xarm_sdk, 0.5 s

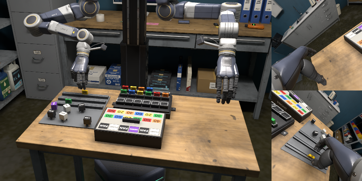R 360 -162 955, 0 1 -100, 100 2 0, 33, tips 15 22 124, 24 70 125, 6 71 125, -10 40 66, -22 39 59. L 548 455 1071, 0 -1 -100, -100 -1 0, 96, tips 15 12 123, 21 -106 124, 4 -106 125, -13 -107 122, -28 -104 102. Base. Camera 1526 317 1566, -87 -16 -46, -19 98 0
right.set_servo_cartesian([359.6, -161.6, 954.9, -180.0, -0.3, 91.4])
right.set_gripper_position(296)
right.move_thumb(15.0, 22.3, 124.4)
right.move_index(23.7, 70.4, 125.4)
right.move_middle(6.1, 70.9, 125.5)
right.move_ring(-9.6, 40.2, 66.1)
right.move_little(-21.7, 38.9, 59.2)
left.set_servo_cartesian([547.7, 454.6, 1071.3, 179.8, -0.4, -89.2])
left.set_gripper_position(850)
left.move_thumb(15.1, 12.0, 123.1)
left.move_index(21.1, -105.7, 124.2)
left.move_middle(4.0, -106.2, 125.3)
left.move_ring(-12.5, -106.9, 121.5)
left.move_little(-28.1, -104.4, 102.2)
base.move(0.0, 0.0, 0.0)

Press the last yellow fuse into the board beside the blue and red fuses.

right.set_servo_cartesian([358.7, -162.0, 937.7, -180.0, 0.2, 91.4])
right.set_gripper_position(185)
right.move_thumb(15.0, 29.0, 124.4)
right.move_index(23.7, 63.2, 125.4)
right.move_middle(6.1, 63.7, 125.5)
right.move_ring(-9.6, 40.1, 65.7)
right.move_little(-21.6, 38.8, 59.3)
left.set_servo_cartesian([548.0, 454.7, 1071.0, 179.8, -0.4, -89.2])
